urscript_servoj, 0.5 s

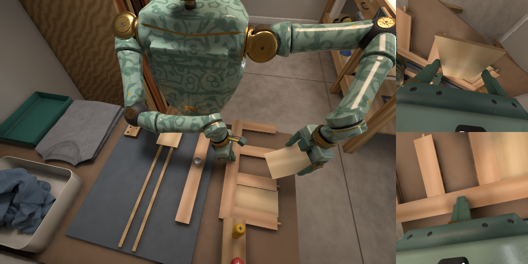R joints 60 -9 -86 87 77 -86 -153, 321 213 842, 0 41 -91, 100 1 0, 0. L joints 23 103 -32 119 130 -76 -30, 340 418 955, 0 -25 -97, 93 35 -9, 98. Torso joints 317. Base. Camera 742 192 1569, -57 -16 -80, -23 97 -3
servoj([1.0558, -0.1635, -1.4981, 1.5195, 1.3376, -1.5086, -2.6692]) # right
rq_move(255) # right
servoj([0.3929, 1.8010, -0.5527, 2.0759, 2.2622, -1.3213, -0.5258]) # left
rq_move(28) # left
set_torso([0.317])
set_base([0.000, 0.000, 0.0000])

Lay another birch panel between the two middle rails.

servoj([1.0543, -0.1597, -1.4984, 1.5224, 1.3326, -1.5020, -2.6714]) # right
rq_move(254) # right
servoj([0.4009, 1.7750, -0.8359, 1.9794, 1.9582, -1.0850, -0.9695]) # left
rq_move(51) # left
set_base([0.000, 0.000, 0.0001])
